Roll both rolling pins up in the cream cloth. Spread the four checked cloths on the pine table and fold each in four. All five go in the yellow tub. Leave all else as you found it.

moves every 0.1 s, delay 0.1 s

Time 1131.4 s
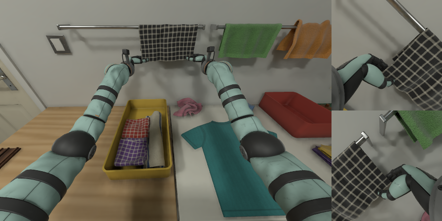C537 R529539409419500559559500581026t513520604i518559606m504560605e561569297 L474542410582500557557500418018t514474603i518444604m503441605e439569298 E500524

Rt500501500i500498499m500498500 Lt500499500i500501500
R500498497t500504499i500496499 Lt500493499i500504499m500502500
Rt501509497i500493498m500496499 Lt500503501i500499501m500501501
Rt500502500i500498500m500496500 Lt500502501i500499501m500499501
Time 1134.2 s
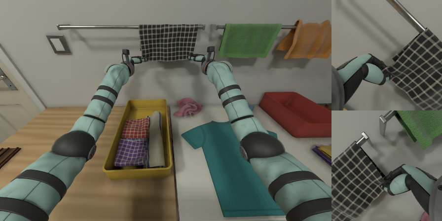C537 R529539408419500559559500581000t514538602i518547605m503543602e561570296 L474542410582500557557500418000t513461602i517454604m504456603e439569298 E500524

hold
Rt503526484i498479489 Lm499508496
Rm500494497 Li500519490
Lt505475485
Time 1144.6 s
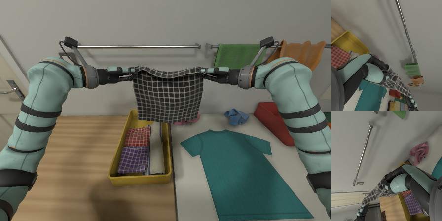C533 R528530351403482518504560580000t513543601i519545606m507546607e600580285 L473531353597483516503440420000t513459601i518454605m503459602e401582289 E500524

R501490503499500500500e513465486 L499490503e485465486
R501497501e509477491 L499497502499500500500e488477490
R500500500e505490497 Le494490496
R500500500e501498501
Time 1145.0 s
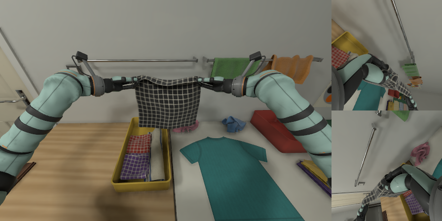C532 R528536357403482518504561579000t513543601i519545606m507546607e607573283 L472536359597483516503439421000t513459601i518454605m503459602e393575287 E500524

Re499500502
hold
hold
hold
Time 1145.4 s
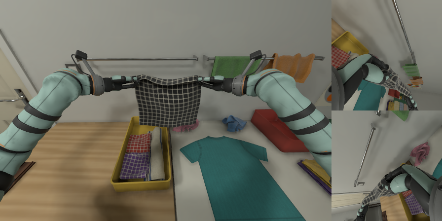C532 R528535356403482518504561579000t513543601i519545606m507546607e607572282 L472536358597483516503439421000t513459601i518454605m503459602e393574286 E500524

hold
hold
B500501500
B500507500
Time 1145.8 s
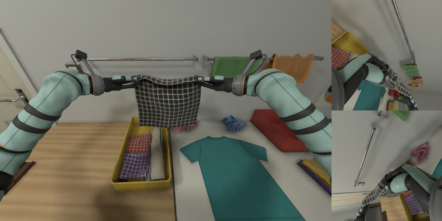C532 R528535356403482518504561579000t513543601i519545606m507546607e607572282 L472535358597483516503439421000t513459601i518454605m503459602e393574287 E500524

B500516500
B500526500
B500536500
B500544500
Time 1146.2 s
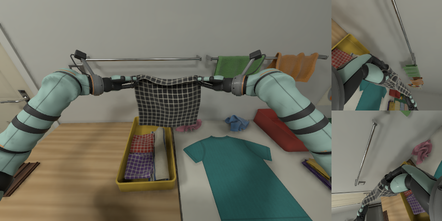C532 R527535356403482518503561579000t513543601i519545606m507546607e607572282 L471535358597483516503439421000t513459601i518454605m503459602e392574286 E500524

L496499499 B500551500
B500557501
B500561501
B500564500
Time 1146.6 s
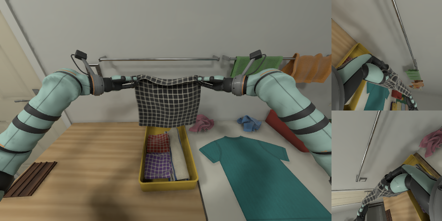C532 R528535356403482518504561579000t513543601i519545606m507546607e610572282 L472535358597483516503439421000t513459601i518454605m503459602e396574286 E500524

B500566500
B500566501
B500564501
B500561500
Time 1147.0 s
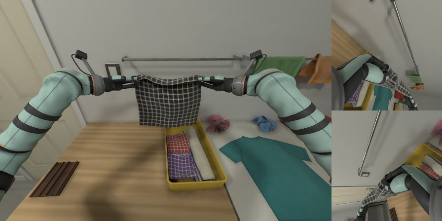C532 R528535356403483518504561579000t513543601i519545606m507546607e611572282 L472535358597483516503439421000t513459601i518454605m503459602e397574287 E500524

B500556500
B500550500
B500542500
B500534500
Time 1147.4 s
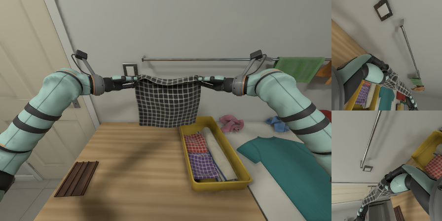C532 R529535356403483518504561579000t513543601i519545606m507546607e611572282 L473535358597482516502439421000t513459601i518454605m503459602e396574287 E500524

B500525500
B500515500
B500507500
B504510500
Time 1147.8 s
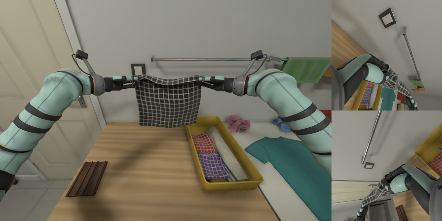C532 R529535356403483518504561579000t513543601i519545606m507546607e609572282 L473535358597482516502439421000t513459601i518454605m503459602e395574287 E500524

B509522500
B514536500
B517545500
B519547500
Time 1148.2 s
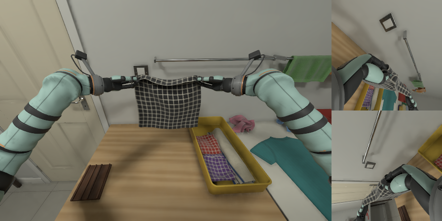C532 R527535357403482518503561579000t513543601i519545606m507546607e606572282 L471535359597483516503439421000t513459601i518454605m503459602e392574286 E500524

B517543500
B513533500
B507519500
hold
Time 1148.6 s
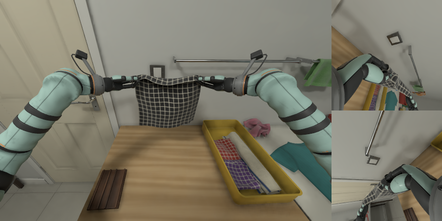C532 R529535356403483518504561579000t513543601i519545606m507546607e611572280 L473536358597482516502439421000t513459601i518454605m503459602e397574285 E500524

hold
R503499498500500500500
hold
R494499501
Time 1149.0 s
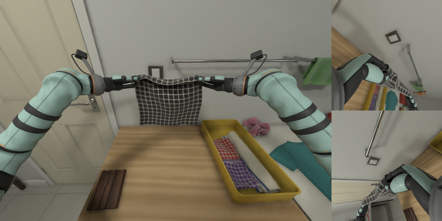C532 R528535356403482518504561579000t513543601i519545606m507546607e606572282 L472535358597483516503439420000t513459601i518454605m503459602e391574287 E500524

hold
hold
hold
hold
